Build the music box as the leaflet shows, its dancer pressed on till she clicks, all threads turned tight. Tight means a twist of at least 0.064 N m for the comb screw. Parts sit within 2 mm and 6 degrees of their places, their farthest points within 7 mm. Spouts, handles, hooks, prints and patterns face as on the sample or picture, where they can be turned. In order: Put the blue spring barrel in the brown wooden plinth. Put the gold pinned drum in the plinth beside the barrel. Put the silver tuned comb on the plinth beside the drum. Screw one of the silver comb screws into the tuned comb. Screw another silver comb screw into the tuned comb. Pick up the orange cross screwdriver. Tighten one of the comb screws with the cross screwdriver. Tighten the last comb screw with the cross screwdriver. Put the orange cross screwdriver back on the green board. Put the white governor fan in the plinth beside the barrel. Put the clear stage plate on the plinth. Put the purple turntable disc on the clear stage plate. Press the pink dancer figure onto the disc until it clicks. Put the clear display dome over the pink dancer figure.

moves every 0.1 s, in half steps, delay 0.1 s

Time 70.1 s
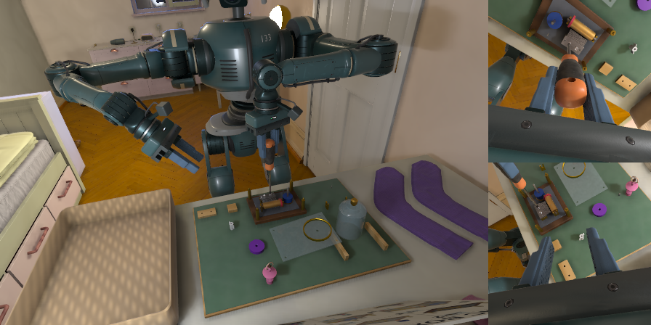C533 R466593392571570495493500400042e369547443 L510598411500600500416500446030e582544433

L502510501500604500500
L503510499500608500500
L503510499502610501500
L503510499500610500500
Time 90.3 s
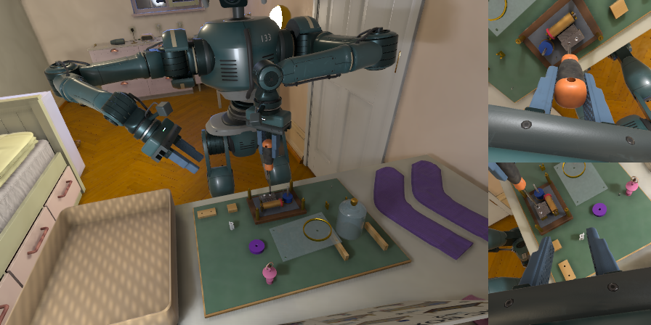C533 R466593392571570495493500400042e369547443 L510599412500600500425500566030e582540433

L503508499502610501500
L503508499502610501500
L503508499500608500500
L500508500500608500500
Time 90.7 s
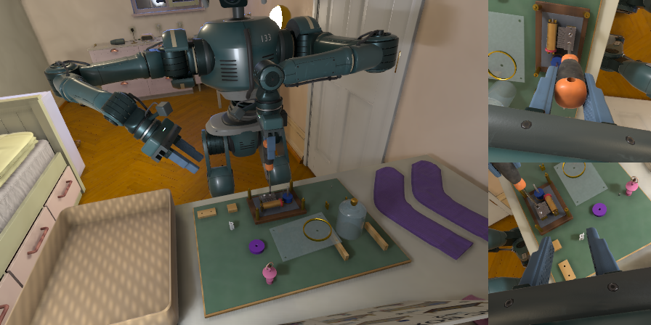C533 R466593392571570495493500400042e369547443 L511599411500600500496500600030e582541433

L501508498501610498500
L501508498501610498500
L501508498500608500500
L501508498500608500500
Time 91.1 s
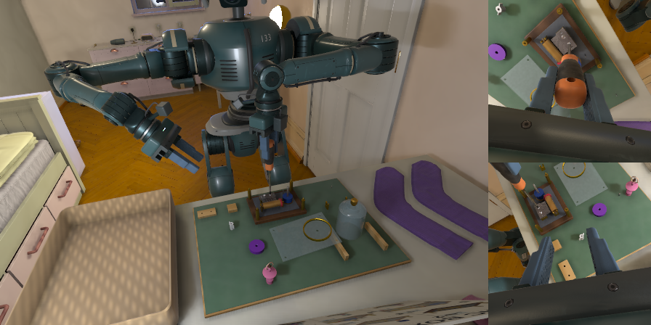C533 R466593392571570495493500400042e369547443 L511599411500600500569500573030e582542433

L499508497501610498500
L498508499501610498500
L498508499500608500500e500498500
L500508500500608500500
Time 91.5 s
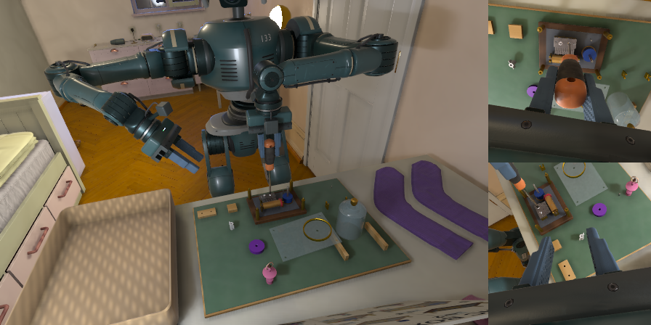C533 R466593392571570495493500400042e369547443 L511599411500600500600500501030e582543433

L498508499500610500500
L498508499500610500500
L498508499500602500500
L498508499500564500500
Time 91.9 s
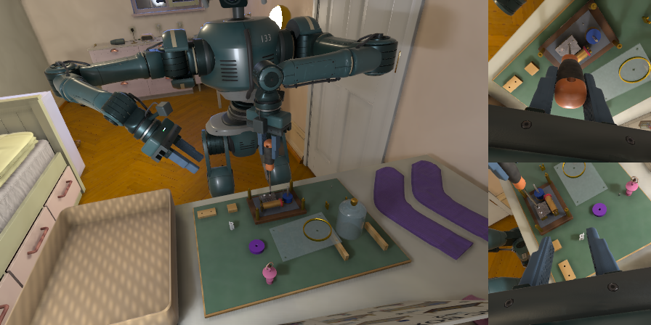C533 R466593392571570495493500400042e369547443 L510599411500600500570500429030e582543433

L500508500500524500500
hold
hold
L500500500
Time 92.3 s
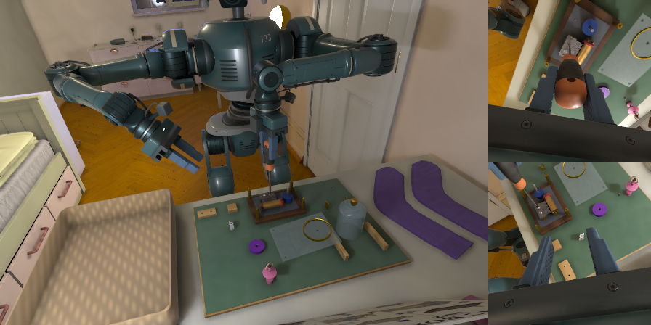C533 R466593392571570495493500400042e369547443 L510599411500600500547500412030e582543433

L500494500500492500500
L501494498500456500500
L501496498500416500500
L500498500500396500500
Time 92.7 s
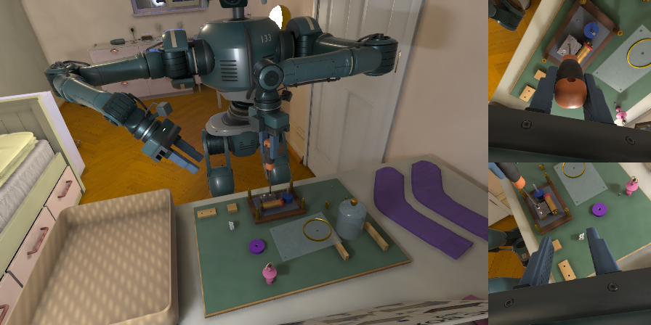C533 R466593391571570495493500400042e369547443 L511598411500600500566500425030e582543433

L502500501500394500500
L502500501498394499500
L502500501498392499500e502492501
L500498500500392500500
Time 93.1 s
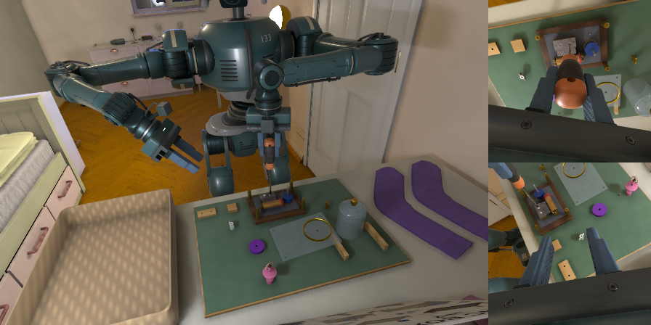C533 R466593391571570495493500400042e369547443 L511598411500600500600500494030e582543433

L502500501500392500500
L502500501500392500500
L501500503500392500500e503490502
L499500502500392500500
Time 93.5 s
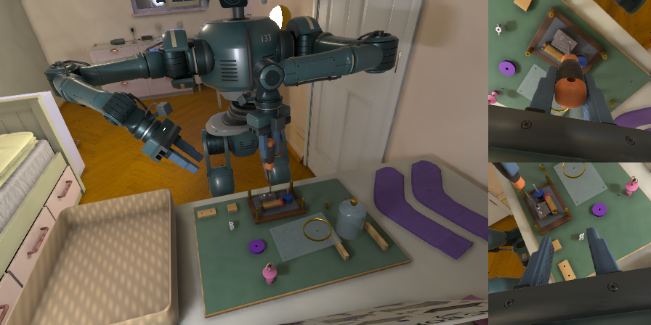C533 R466593391571570495493500400042e369547443 L511598411500600500573500568030e582542433

L499500502500392500500
L499500502498392499500
L499500502498394499500
L499500502500394500500
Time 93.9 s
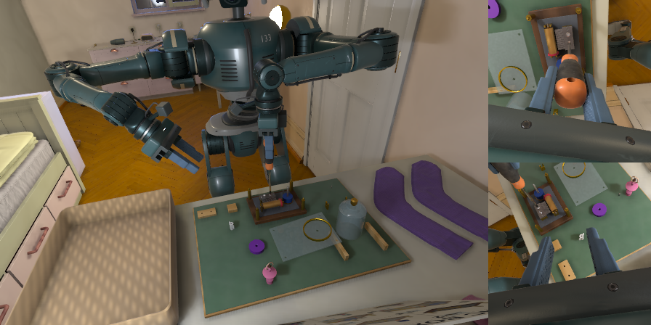C533 R466593391571570495493500400042e369547443 L511598412500600500502500600030e582540433

L499500502500392500500
L500500500498392499500e497484501
L497500501498392499500
L497498501500392500500
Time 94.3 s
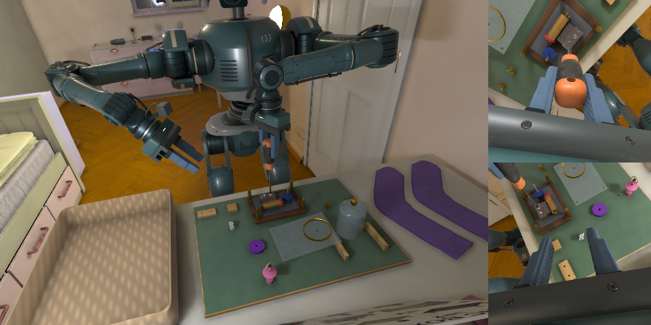C533 R466593391571570495493500400042e369547443 L511598412500600500430500571030e582538433

L498500499500392500500
L499500497500394500500
L498500499500394500500
L500498500498392499500
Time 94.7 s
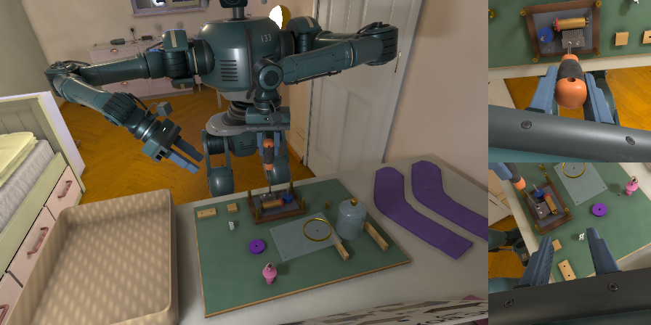C533 R466593391571570495493500400042e369547443 L510598411500600500400500499030e581537433

L500498500498398499500
L498500499500436500500
hold
hold
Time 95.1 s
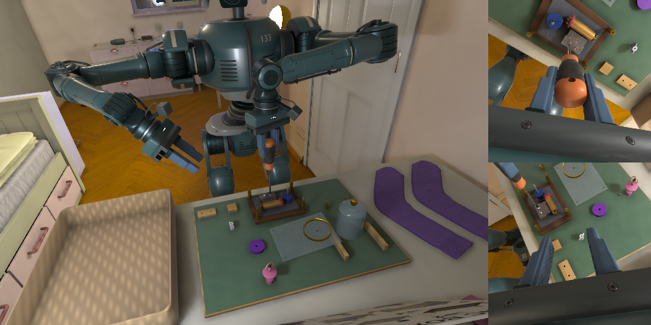C533 R466593391571570495493500400042e369547443 L510598411500600500417500444030e581535433

hold
L502500501
hold
L502502501
L500504500
L500508500
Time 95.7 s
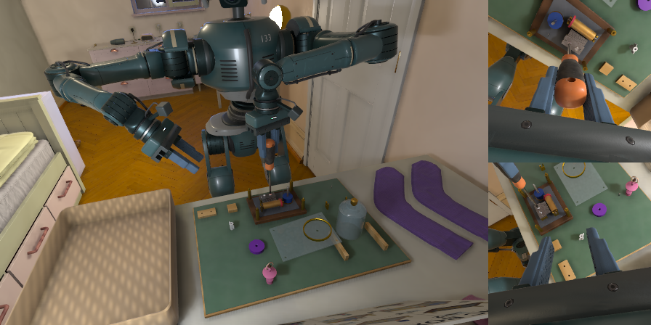C533 R466593391571570495493500400042e369547443 L510598412500600500417500444030e581535433

L499510502500506500500
L501510503500544500500
L501508503500584500500e498504499
L502508501502604501500
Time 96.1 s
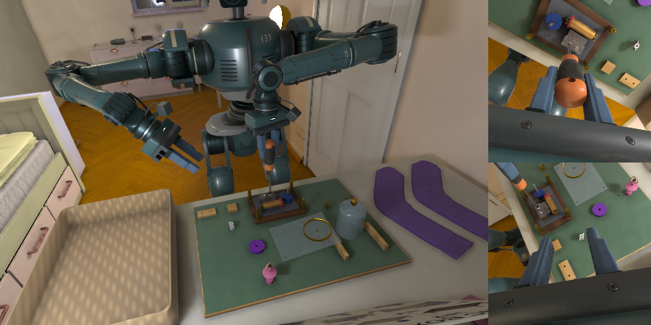C533 R466593392571570495493500400042e369547443 L510599412500600499410500456030e581536433

L502508501502608501500
L502508501502610501500
L502508501502610501500
L502508501502608501500
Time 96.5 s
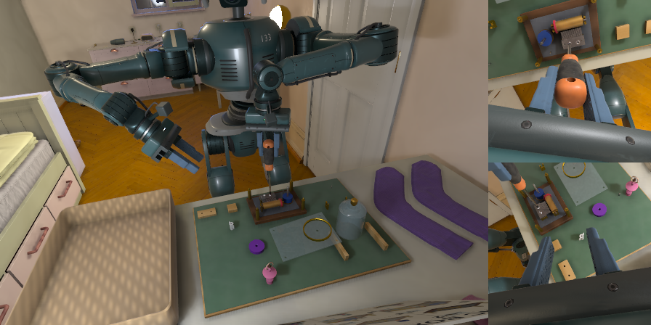C533 R466593392571570495493500400042e369547443 L510599412500600500405500532030e581537433

L502508501500608500500
L502508501500610500500
L503508499503610499500
L501508498503608499500
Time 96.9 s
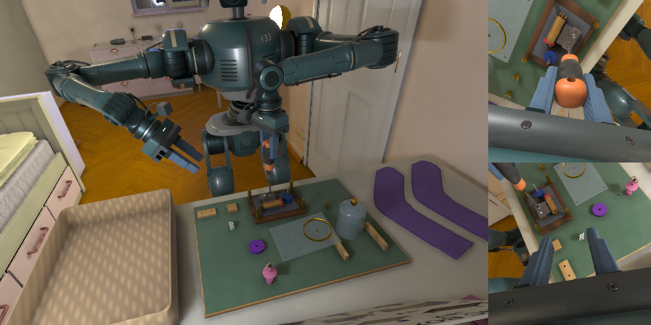C533 R466593392571570495493500400042e369547443 L511599412500600499457501590030e582539433

L503508499503608499500
L502508501500610500500
L502508501500610500500
L501508498501608498500
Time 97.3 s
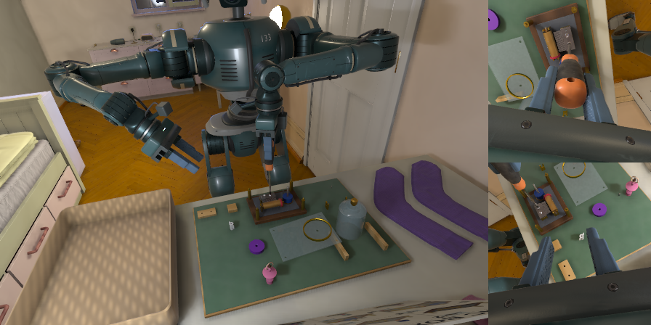C533 R466593392571570495493500400042e369547443 L511599412500600500535500594030e582541433

L499508497503608499500
L499508497503610499500
L500508500501610498500e498500499
L500508500500608500500
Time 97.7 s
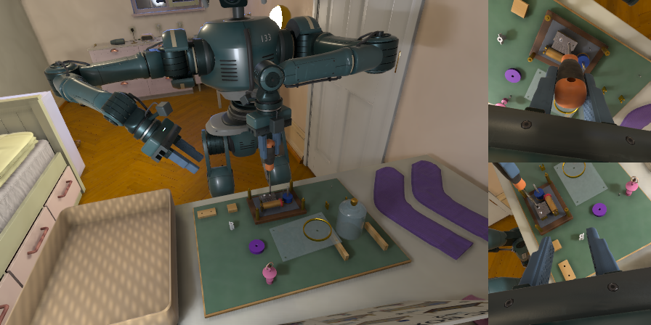C533 R466593392571570495493500400042e369547443 L511599411500600500591500540030e582542433

L500508500500608500500
L498506499501608498500
L498506499501610498500
L498506499501610498500
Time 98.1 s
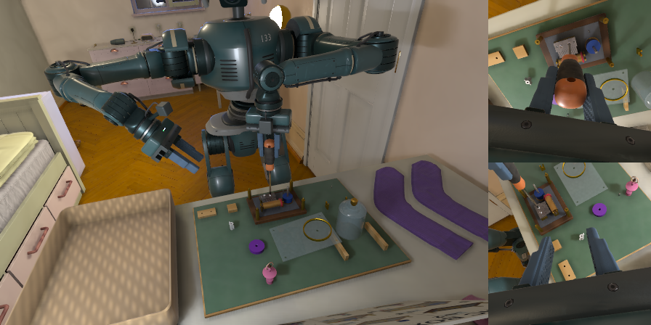C533 R466593392571570495493500400042e369547443 L511599411500600500593500463030e582542433

L500506500500602500500
L500506500500564500500
L500506500500524500500
hold
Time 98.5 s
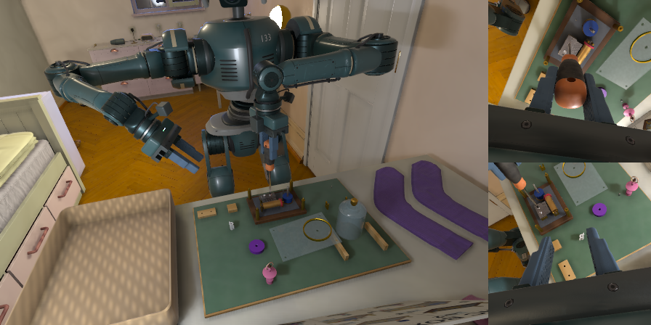C533 R466593392571570495493500400042e369547443 L510599411500600500550500413030e582543433

hold
L500500500
L500494500500494500500
L501494498500456500500
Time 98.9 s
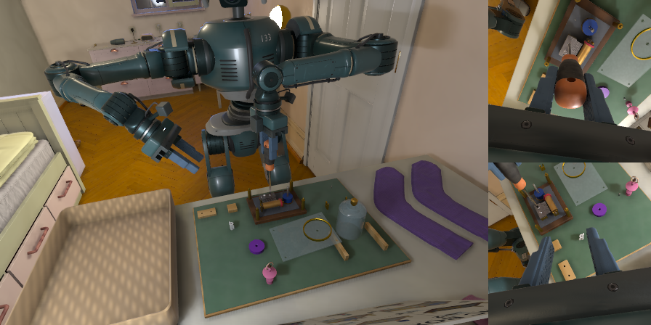C533 R466593391571570495493500400042e369547443 L510599411500600500548500412030e582543433

L503496499500416500500
L503498499500396500500
L502500501500392500500e502492501
L500500500500392500500
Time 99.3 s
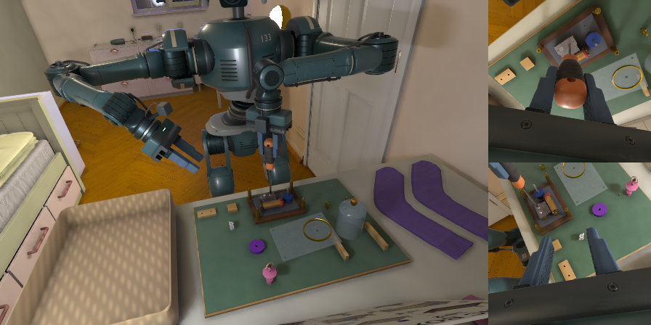C533 R466593391571570495493500400042e369547443 L511598411500600500590500456030e582542433

L502500501498392499500
L502500501498392499500
L501500503500394500500e503492502
L501500503500394500500
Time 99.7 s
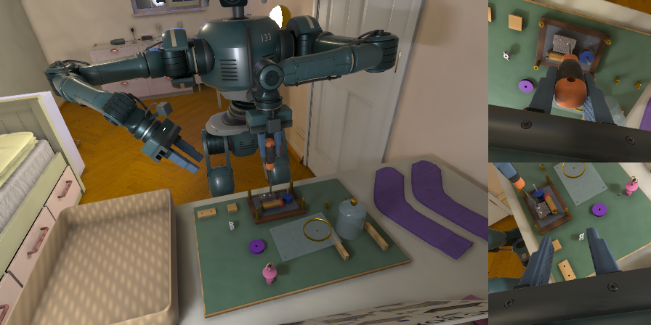C533 R466593391571570495493500400042e369547443 L511598411500600500594500534030e582541433

L499498502500392500500
L499498502500392500500
L499500502500392500500
L499500502498392499500e503488502
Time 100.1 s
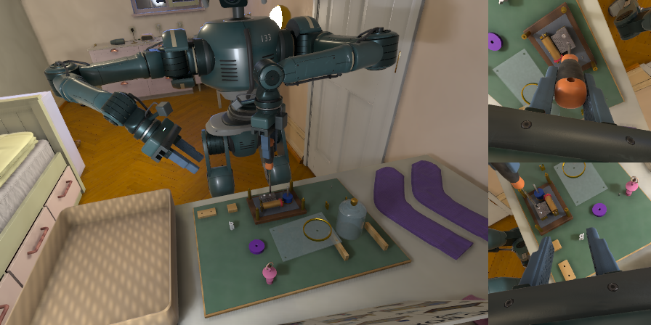C533 R466593391571570495493500400042e369547443 L511598412500600501541499591030e582540433

L499500502498392499500
L499500502500392500500
L499500502500392500500
L500500500498392499500
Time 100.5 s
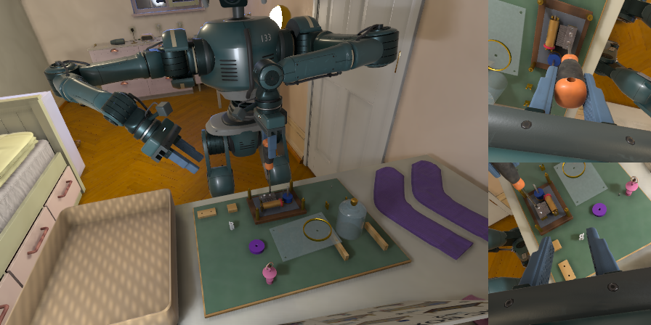C533 R466593391571570495493500400042e369547443 L511598412500600501462499593030e582538433

L497500501498394499500e497486501
L498500499500394500500
L498498499500392500500
L498500499500392500500
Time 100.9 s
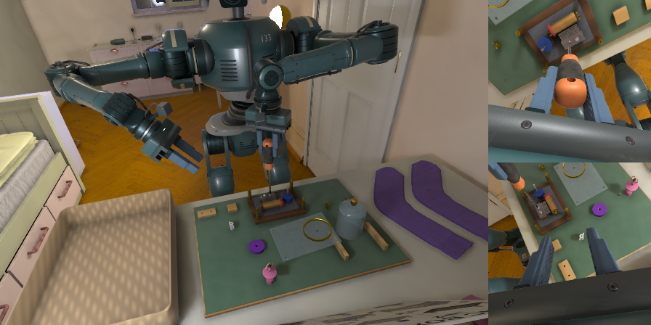C533 R466593391571570495493500400042e369547443 L510598412500600500407500538030e581536433

L498500499498392499500
L498500499498392499500
L500500500500400500500e494482501
L500500500500438500500
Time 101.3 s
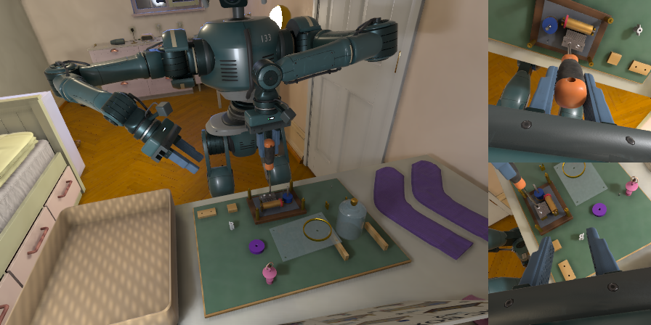C533 R466593391571570495493500400042e369547443 L510598412500600500408500460030e581534433

L501498498500476500500
hold
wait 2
L497500501
L497504501
